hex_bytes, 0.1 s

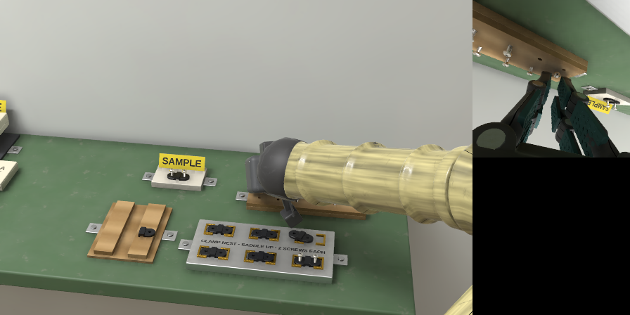R 46 684 1012, -12 59 80, -99 -1 -15, 13. Camera 1533, 0 54 84, 100 0 0

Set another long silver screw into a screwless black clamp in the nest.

819802817800800800E2A
